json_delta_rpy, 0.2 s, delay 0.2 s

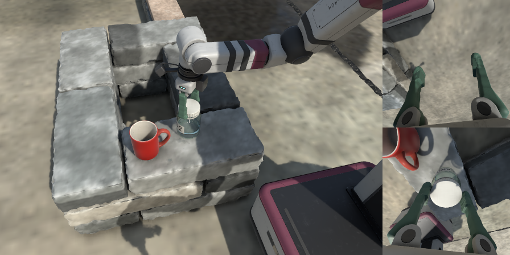R 377 -399 416, 1 -1 -100, -67 -75 0, 63. L 371 213 472, 0 0 -100, 0 100 0, 100. Camera 533 166 1009, -18 -62 -76, -97 25 3

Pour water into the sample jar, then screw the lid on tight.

{"right": {"position": {"x": 3.3, "y": -2.3, "z": 10.7}, "rotation": {"roll": -0.5, "pitch": 0.2, "yaw": 18.0}, "grip": 0.54}}
